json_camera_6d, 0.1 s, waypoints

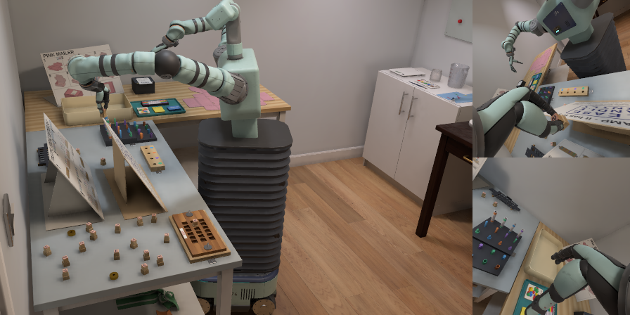R -392 -459 2393, -5 90 44, -100 -3 -5, 81, tips 13 -10 103, 18 89 104, 3 90 105. L -485 -175 1750, -6 90 44, -31 40 -86, 3, tips 13 -28 105, 13 -51 105, 6 -37 56. Base. Camera 970, 5 -90 -44
{"right": {"position": [-0.392, -0.459, 2.393], "rotation": [0.035, 0.443, -0.896, -0.998, -0.030, -0.054], "gripper": 0.081, "thumb": [0.013, -0.010, 0.103], "index": [0.018, 0.089, 0.104], "middle": [0.003, 0.090, 0.105]}, "left": {"position": [-0.485, -0.175, 1.750], "rotation": [0.950, 0.182, -0.254, -0.307, 0.401, -0.863], "gripper": 0.003, "thumb": [0.013, -0.028, 0.105], "index": [0.013, -0.051, 0.105], "middle": [0.006, -0.037, 0.056]}, "base": [0.000, 0.000, 0.000]}

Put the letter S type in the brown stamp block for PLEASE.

{"right": {"position": [-0.392, -0.459, 2.393], "rotation": [0.035, 0.443, -0.896, -0.998, -0.030, -0.054], "gripper": 0.081, "thumb": [0.013, -0.010, 0.103], "index": [0.018, 0.089, 0.104], "middle": [0.003, 0.090, 0.105]}, "left": {"position": [-0.485, -0.175, 1.750], "rotation": [0.950, 0.182, -0.254, -0.308, 0.401, -0.863], "gripper": 0.001, "thumb": [0.014, -0.034, 0.103], "index": [0.014, -0.046, 0.104], "middle": [0.005, -0.037, 0.056]}, "base": [0.000, 0.001, 0.004]}
